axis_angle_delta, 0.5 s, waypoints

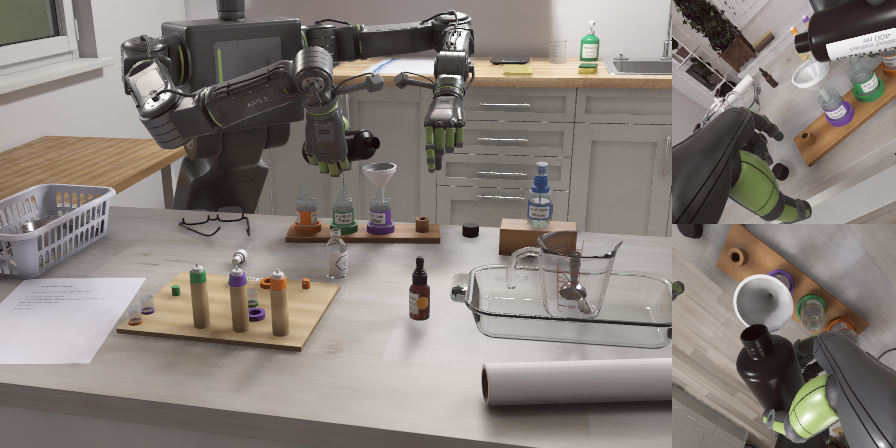R 462 25 160, -69 63 -35, 29 -19 -94, 48, tips 16 16 124, 22 79 125, 4 80 126, -13 76 122, -28 72 109. L 541 185 115, 15 -15 -98, -69 69 -21, 53, tips 15 0 124, 15 -93 125, 6 -43 74, -10 -40 66, -21 -40 59. Base. Camera 1732 -747 512, -81 48 -32, 52 86 -3

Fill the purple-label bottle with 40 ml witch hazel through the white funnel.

right position: 0.1 0.0 0.1; rotation: 0.11 -0.99 -0.04 0.6; gripper: 3.4; thumb: 0.5 5.2 -2.1; index: -0.2 -3.0 -0.8; middle: 0.0 -1.9 -0.5; ring: 0.0 -0.7 -0.1; little: 0.0 0.0 0.0
left position: 0.0 0.0 0.0; rotation: 0.88 0.21 0.42 0.3; thumb: 0.0 0.0 0.0; index: 0.0 0.0 0.0; middle: 0.0 0.0 0.0; ring: 0.0 0.0 0.0; little: 0.0 0.0 0.0
base: 0.0 0.0 0.0
